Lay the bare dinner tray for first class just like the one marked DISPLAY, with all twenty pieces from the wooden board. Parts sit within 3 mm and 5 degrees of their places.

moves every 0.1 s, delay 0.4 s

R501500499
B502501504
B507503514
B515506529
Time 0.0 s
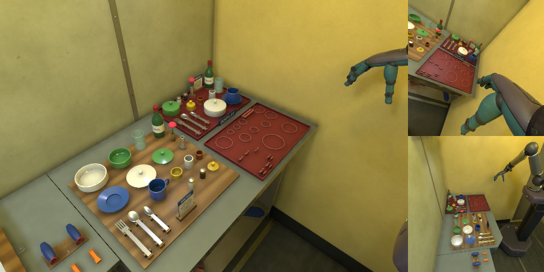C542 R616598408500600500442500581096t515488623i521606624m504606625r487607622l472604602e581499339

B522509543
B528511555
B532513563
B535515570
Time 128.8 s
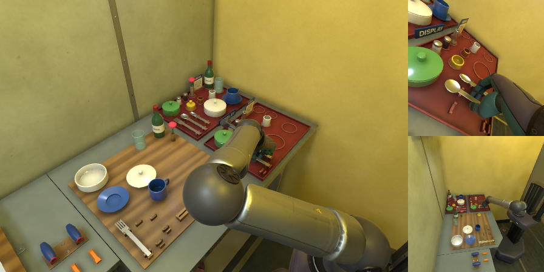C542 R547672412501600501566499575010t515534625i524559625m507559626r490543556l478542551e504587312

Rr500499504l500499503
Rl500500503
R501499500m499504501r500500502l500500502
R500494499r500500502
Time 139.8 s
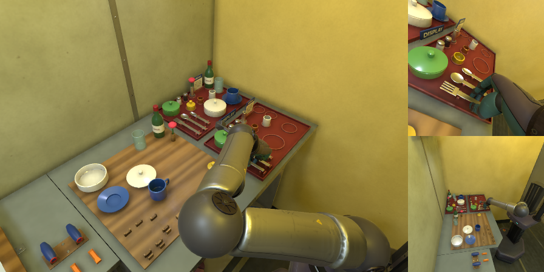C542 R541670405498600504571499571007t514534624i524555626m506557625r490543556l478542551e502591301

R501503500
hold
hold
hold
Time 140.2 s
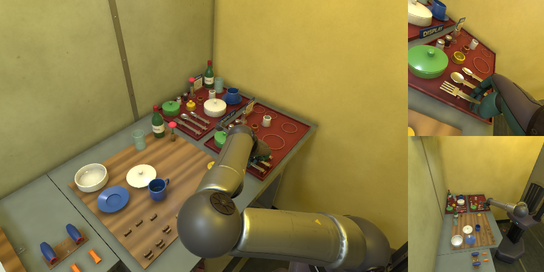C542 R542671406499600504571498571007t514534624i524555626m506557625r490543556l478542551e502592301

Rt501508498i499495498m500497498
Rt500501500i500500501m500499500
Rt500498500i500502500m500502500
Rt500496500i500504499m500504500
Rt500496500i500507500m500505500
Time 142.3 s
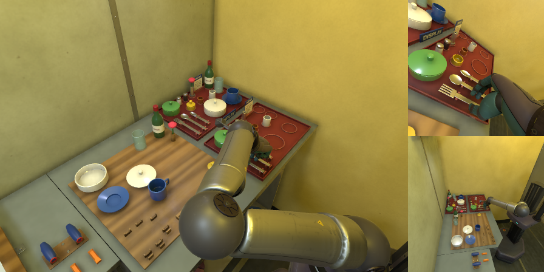C542 R542667405499600504571498571017t515531625i524563626m506563626r490541562l478540556e503591300

R499497500t500489500i500510500m500510500r500499501
R496492499500499500500t500477500i500522500m500522500l500499501
R487488498500496500500t500468500i500531500m500530500
R474486496499492500500t500469499i500532498m500532500
R459486494499488500500t500478498m500522499
R445487493499484500500
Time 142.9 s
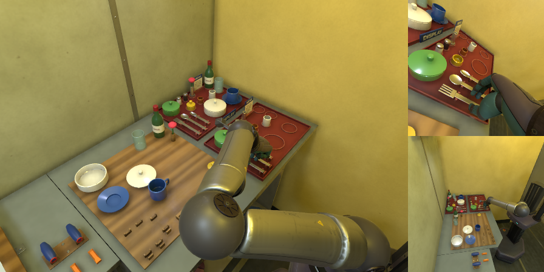C542 R541667405499600504571498571022t515529625i524565626m506566626r490541566l479540559e503591300

R436488491500481500500
R431490490500479500500
R429491489500478500500
R428492489499478500500
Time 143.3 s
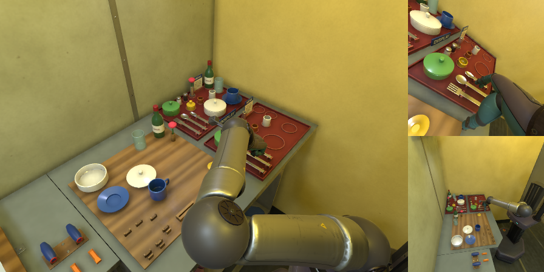C542 R534663404499600503566498576096t515491624i524604625m506603626r490540566l478539559e504589296

R427493489499479500500e503501490
R428493490500479500500
R428494490500479500500
R428494490500478500500
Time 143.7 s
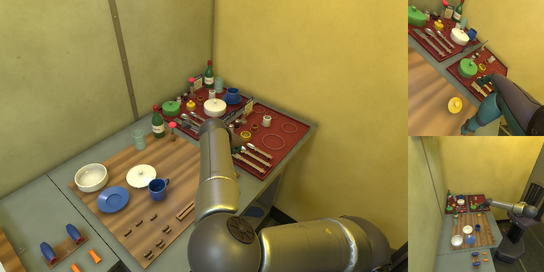C542 R513660401499600503548498588096t515488623i524606624m506606625r490540566l478539559e507588288

R428495490499478500500
R428495490499478500500
R428495489499479500500e494504511
R428495489500479500500
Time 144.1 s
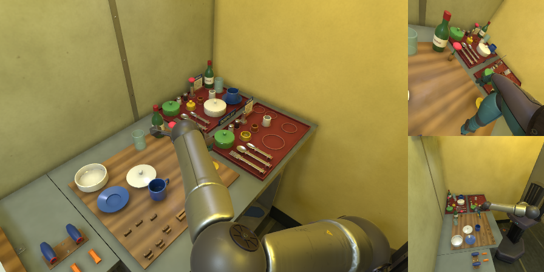C542 R487658397499600502523498597096t515488623i524606624m506606625r490540566l478539559e508588286

R429496489500479500500
R428497490500478500500
R428498490500478500500
R428498490499478501500
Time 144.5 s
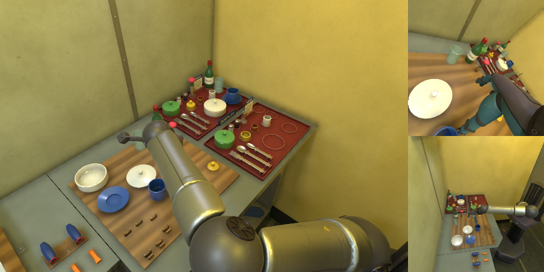C542 R466656394499600501502499600096t515488623i524606624m506606625r490540566l478539559e507588288

R429500490499479501500e486517530
R429502490499479501500
R433506490500480500500
R441510491500482500500
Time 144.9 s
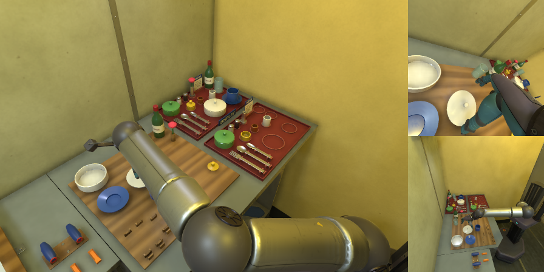C542 R443655391500600501478499598096t515488623i524606624m506606625r490540566l478539559e504590294

R455514494500486500500
R471516496499491501500
R484514499499495501500
hold
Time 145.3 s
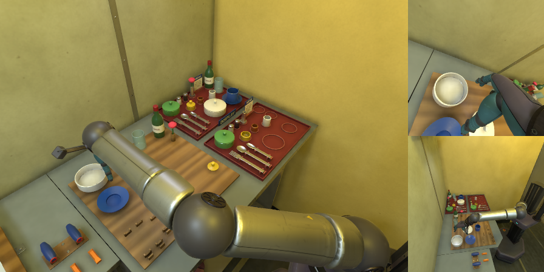C542 R420656387500600500456500590096t515488623i524606624m506606625r490540566l478539559e500596304

R498504500
hold
hold
hold
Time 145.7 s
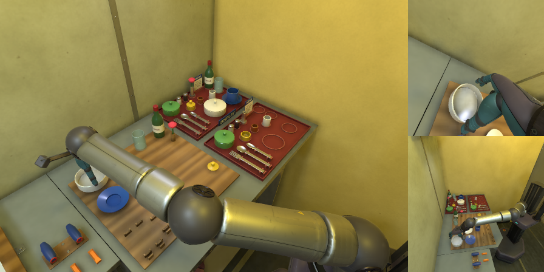C542 R407661386501600500445500584096t515488623i524606624m506606625r490540566l478539559e497603312

hold
hold
hold
R502498501
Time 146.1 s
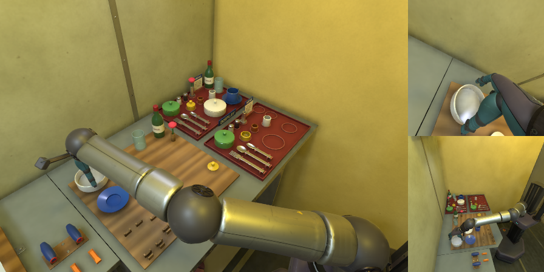C542 R407662385500600500445500583096t515488623i524606624m506606625r490540566l478539559e496604313

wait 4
R503503501
R503507501
R503512501
R502514500
R502511500
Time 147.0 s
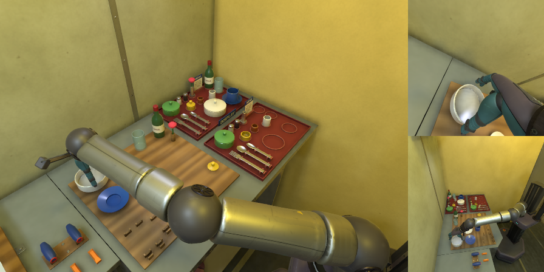C542 R407662386500600500445500583096t515488623i524606624m506606625r490540566l478539559e496604313

hold
hold
hold
hold
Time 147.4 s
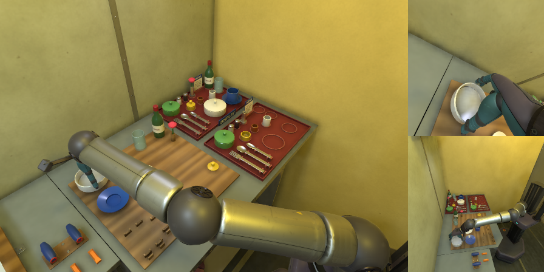C542 R407666386500600500445500583096t515488623i524606624m506606625r490540566l478539559e496605312

Rt500510501i500495501m500495500
R501499501
Rt500503501i500499500m500495500
R501499501t500505501i500497501m500499500
Rt500512502i499493502m500496500r500500499l501500499
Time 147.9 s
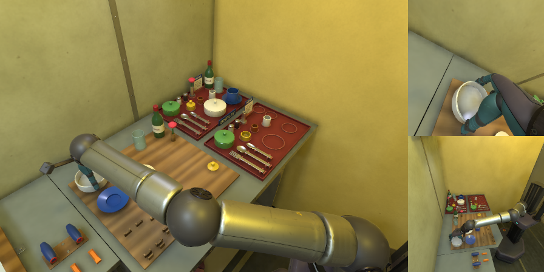C542 R407667386500600500445500583096t515488623i524605624m506606625r490540566l478539559e496605312

Rt501520503i499490503m500493501r500500497l501500497
Rt501522502i499488503m500490501
Ri499487503r500500497l501500497
Rr500500497l501501497
Rr500500497
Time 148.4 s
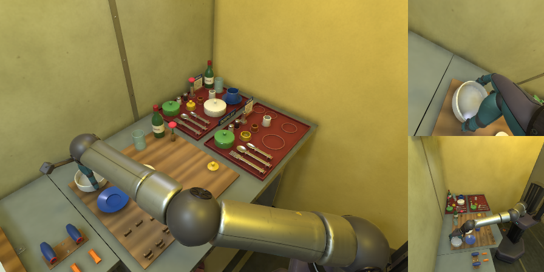C542 R407667386500600500445500583095t515493624i524604625m506603625r490540565l479539559e496605312

Rr500500497l500500498
Rr500501497l500500498
R502496501
R504490501
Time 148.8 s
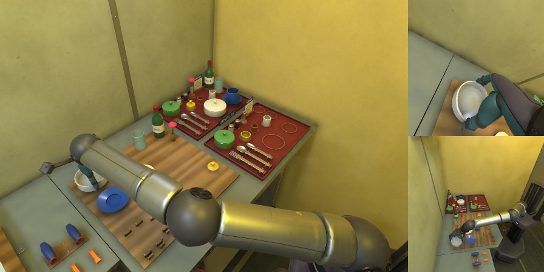C542 R407667386500600500445500583094t515494624i524603625m506602625r490540562l479539555e496605312

R512482504t500521502r499501498l500501499
R524474507
R539472512e513468486
R554474517r500502499l500501499
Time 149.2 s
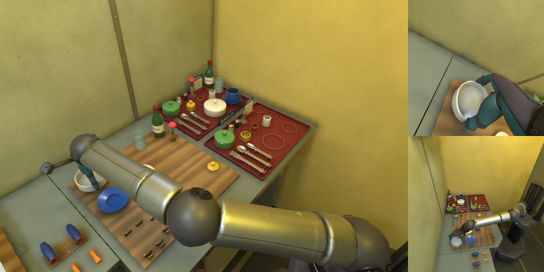C542 R407667386500600500445500583094t515494624i524603625m506602625r491541558l479540553e496605312

R564479520
R570483522
R572487522
R573489522
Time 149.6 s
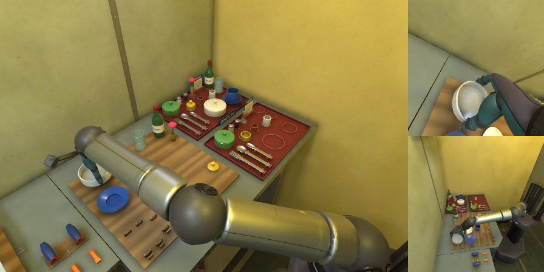C542 R413660388500600500445500583094t515494624i524603625m506602625r490541557l479541552e498598310

R573491522
R573492522
R573492522e533465511
R573493522
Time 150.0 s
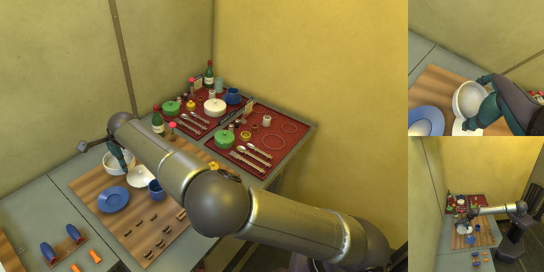C542 R434655394500600500445500583094t515494624i524603625m506602625r490543556l478541551e506583306

R573494522
R573494522
R573494523
R573495522
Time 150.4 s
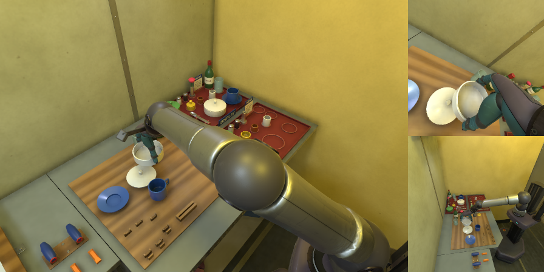C542 R456652401500600500445500583094t515494624i524603625m506602625r490543556l478541551e517570309

R573495522
R573496522e537481520
R573496522
R573497522
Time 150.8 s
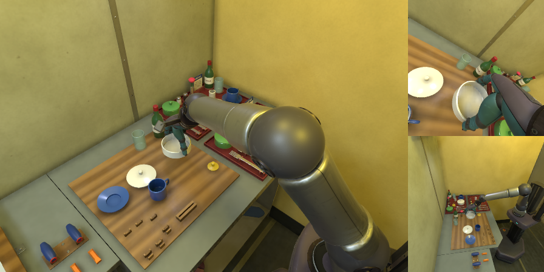C542 R479650409500600500444500583094t514494624i524603625m506602625r490543556l478541551e529560315

R573498522
R572498522
R572499522
R573501522
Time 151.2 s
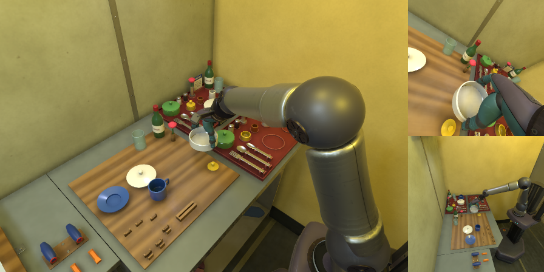C542 R505649417500600500445500583094t514494624i524603625m506602625r490543556l478541551e545552324

R573503521e514501523
R573505521
R572509522
R571514522
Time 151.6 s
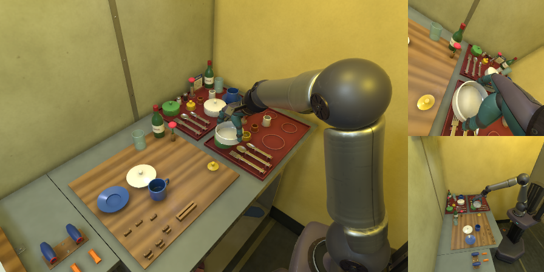C542 R525649423500600500445500583094t514494624i524603625m506602625r490543556l478541551e552550328

R564521519
R553529515501500499500
R538532510
R523531506
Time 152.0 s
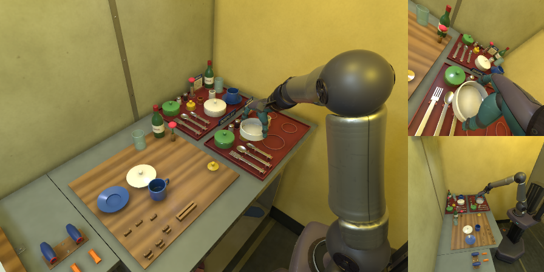C542 R548651430500600499444500583094t514494624i524603625m506602625r490543556l478541551e556551337

R511523503t502521502
hold
R502505499
hold
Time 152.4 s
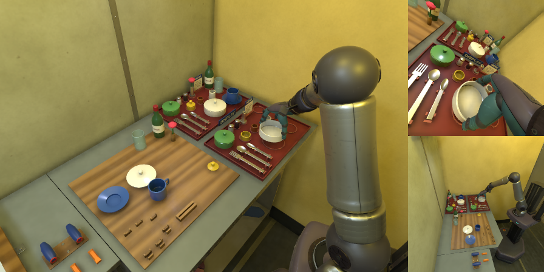C542 R566659436500600500444500583094t514494624i524603625m506602625r490543556l478541551e559555349

hold
hold
hold
hold
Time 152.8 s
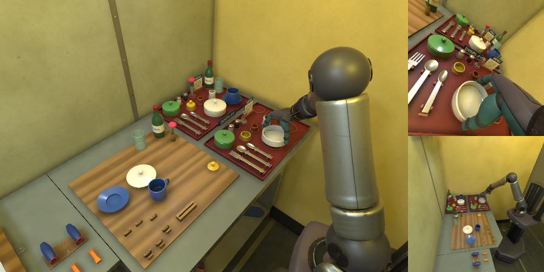C542 R569665437501600500444500583094t515494624i524603625m506602626r490543556l478541551e560557354

R499499499
R499499498
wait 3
Rt500521502
hold
hold
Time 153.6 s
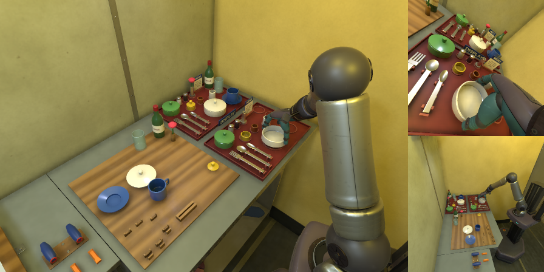C542 R569665437501600500445500583094t515494624i524603625m506602626r490543556l478541551e560557354

R500500499
R500501499
R501504498
R501505499
R501505499
R500504499
hold
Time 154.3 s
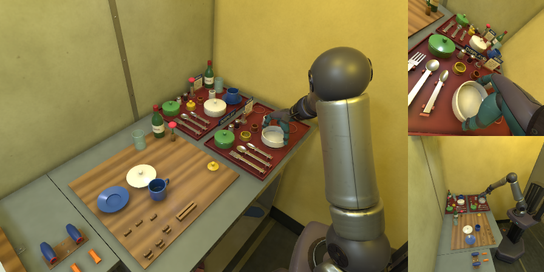C542 R569665437501600500445500583094t515494624i524603625m506602626r490543556l478541551e560557354

hold
hold
R501500499t500516502i499491502m501493500
Rt500505501i500497501m500498500
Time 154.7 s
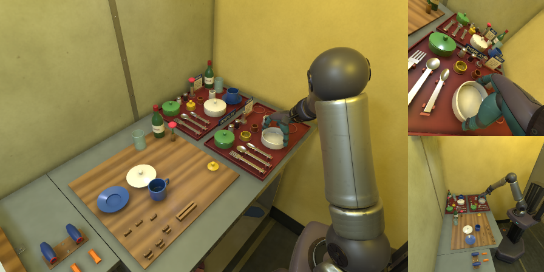C542 R569667437501600500444500583094t515494624i524603625m506602626r490543556l478541551e560558355

Rt500499500i500501500m500501500
Rt500497500i500503499m500503500
Rt500496499i500502499
Rm500502500
hold
Rt500499500i500503499
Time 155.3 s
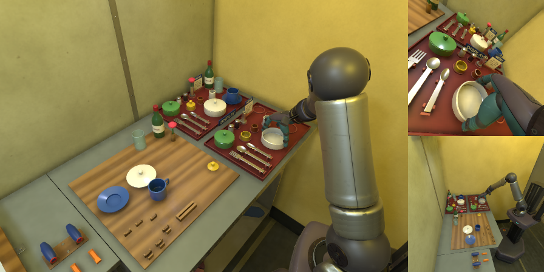C542 R569668436501600500445500583096t515491623i524606624m506603625r490543556l478541551e560558355

hold
Ri500503499
Rt500499500i500501500r500499502l500499501
Ri500499500r500497503l501497503
